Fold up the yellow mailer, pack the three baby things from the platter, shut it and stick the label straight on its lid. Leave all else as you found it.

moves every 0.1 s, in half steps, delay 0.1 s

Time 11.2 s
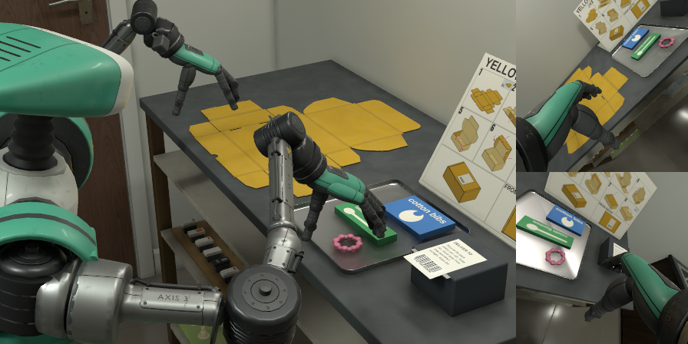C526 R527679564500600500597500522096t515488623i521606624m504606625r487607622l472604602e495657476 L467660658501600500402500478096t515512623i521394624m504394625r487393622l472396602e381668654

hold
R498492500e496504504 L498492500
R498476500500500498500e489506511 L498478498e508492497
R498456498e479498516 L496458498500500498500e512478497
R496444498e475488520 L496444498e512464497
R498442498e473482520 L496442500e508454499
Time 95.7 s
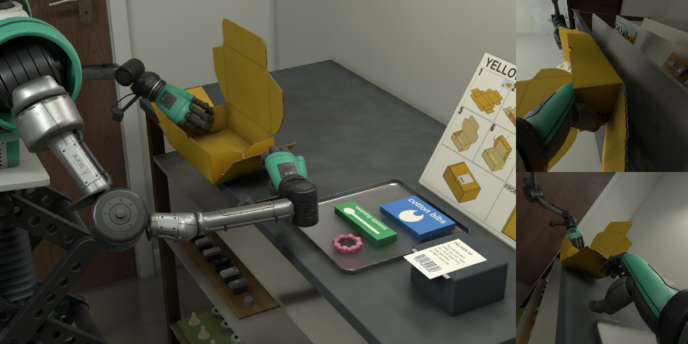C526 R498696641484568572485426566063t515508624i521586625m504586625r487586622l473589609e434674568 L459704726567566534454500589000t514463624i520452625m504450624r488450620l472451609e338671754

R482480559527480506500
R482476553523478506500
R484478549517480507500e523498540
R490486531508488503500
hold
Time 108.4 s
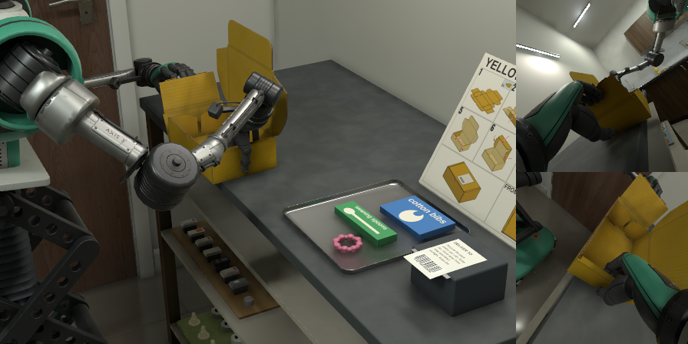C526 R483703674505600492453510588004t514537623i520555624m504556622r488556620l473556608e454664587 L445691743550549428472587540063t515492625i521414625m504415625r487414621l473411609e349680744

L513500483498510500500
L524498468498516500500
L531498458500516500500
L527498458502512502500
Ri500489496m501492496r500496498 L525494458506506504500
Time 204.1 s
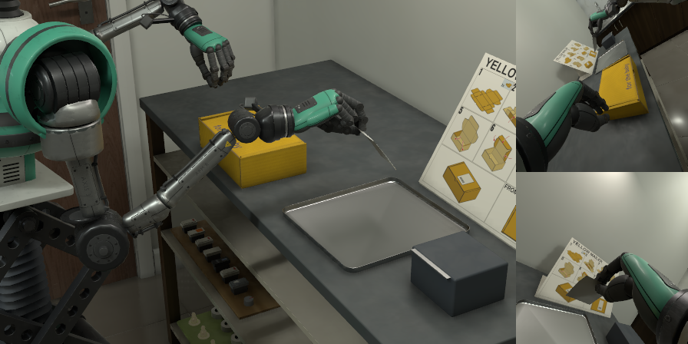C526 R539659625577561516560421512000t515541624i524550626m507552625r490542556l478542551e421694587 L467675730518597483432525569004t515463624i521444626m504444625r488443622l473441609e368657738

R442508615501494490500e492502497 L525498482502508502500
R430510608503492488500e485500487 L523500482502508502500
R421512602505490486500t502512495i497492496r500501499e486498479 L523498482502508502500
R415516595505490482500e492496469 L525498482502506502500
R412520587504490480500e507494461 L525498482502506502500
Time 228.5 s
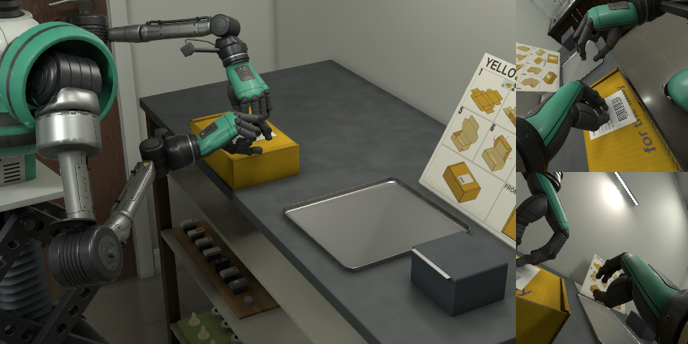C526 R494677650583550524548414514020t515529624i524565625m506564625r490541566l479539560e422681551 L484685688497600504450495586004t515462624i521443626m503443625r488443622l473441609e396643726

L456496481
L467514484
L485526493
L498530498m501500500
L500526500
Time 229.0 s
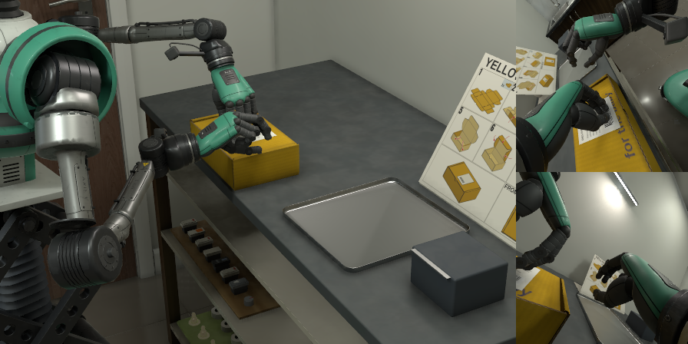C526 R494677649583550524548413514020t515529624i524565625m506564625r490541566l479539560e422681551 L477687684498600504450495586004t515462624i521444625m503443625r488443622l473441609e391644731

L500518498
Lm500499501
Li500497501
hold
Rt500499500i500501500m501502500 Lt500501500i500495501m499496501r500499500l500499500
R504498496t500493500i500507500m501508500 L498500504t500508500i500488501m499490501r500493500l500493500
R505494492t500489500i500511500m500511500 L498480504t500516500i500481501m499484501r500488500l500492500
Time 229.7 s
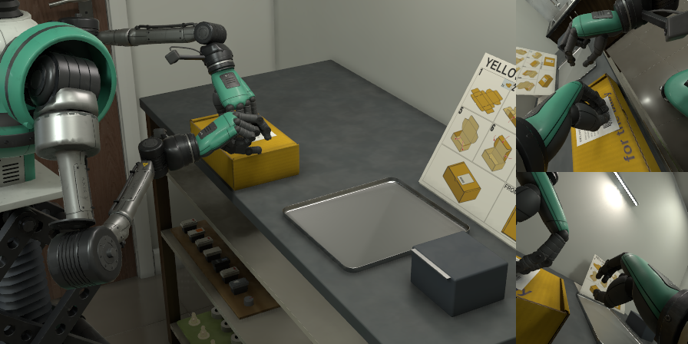C526 R494677649583550524548413514021t515529624i524565625m506564625r490541566l479539560e422681551 L477688684498600504450496586002t515463624i521446624m504445624r488443622l473441609e390645730

R507490489m500509500 L495460514498498498500t500519500i499477500m500478501r500484500l499487500
R505488488 L486448533496496496500i500486500m501486500r500488500l500488500
R505488488 L475456562489492493500t500506500i500496500m501495500l500490500
R505488488 L464468587485488489500t500501500m500501500e427504550
R505490490 L460480603483484487500i500502500e412508551
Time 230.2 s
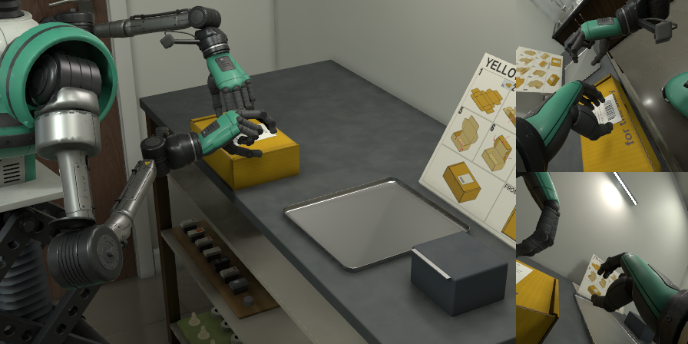C526 R495675647583550524548414514043t515518624i524576625m506576625r490541566l479539560e423679548 L475679690500600501447500585045t515482624i521422625m504422625r488425622l473424609e386643735

R505490490 L458482607481484487500
R505488488 L460482605481486487500
R507488485 L460482603481486487500
R507490485 L459480601481486487500
R505490488e507488487 L459482601483484487500
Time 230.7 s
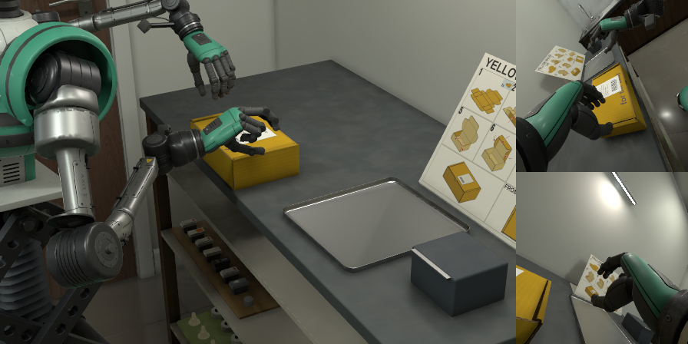C526 R497672644583550524548414514043t515518624i524576625m506576625r490541566l479539560e423677545 L464674716514598486438520576043t515482624i521424625m504424625r488424622l473422609e364646745

R505490488 L465484589485486489500
R505490488 L471488572487490491500e460496507
R503492492 L483492543492494495500
R502496496 L493496519
hold
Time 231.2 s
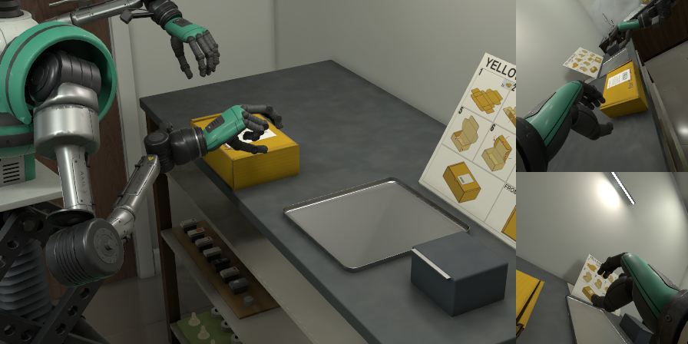C526 R498670641583550524548414514043t515518624i524576625m506576625r490541566l479539560e424674542 L456670736525594476432534565043t515482624i521424625m504424625r488424622l473422609e351647747

hold
hold
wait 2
R498498498
hold
hold
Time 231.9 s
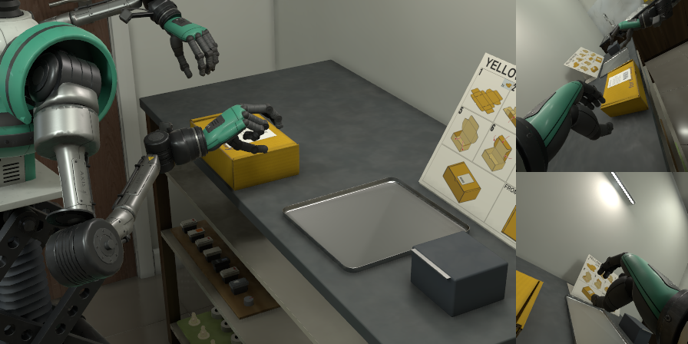C526 R498670640583550524548413514043t515518624i524576625m506576625r490541566l479539560e424674542 L456670737525594476432534565043t515482624i521424625m504424625r488424622l473422609e351647747

hold
hold
L500500498
hold
hold
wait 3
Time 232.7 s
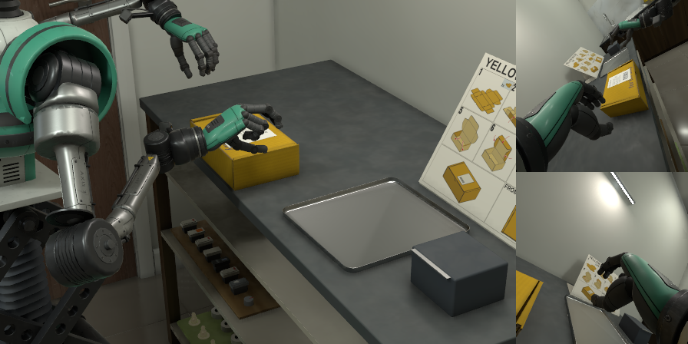C526 R498670640583550524548413514043t515518624i524576625m506576625r490541566l479539560e424674542 L456670736525594476432534565043t515482624i521424625m504424625r488424622l473422609e351647747

hold
L500498500
hold
hold
hold
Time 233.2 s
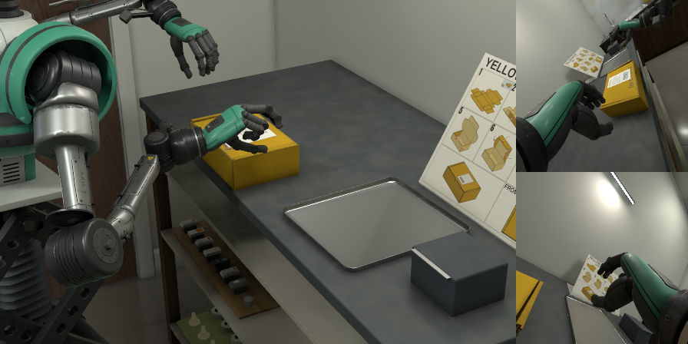C526 R498670640583550524548413514043t515518624i524576625m506576625r490541566l479539560e424674542 L456670736525594476432534565043t515482624i521424625m504424625r488424622l473422609e351647747

done
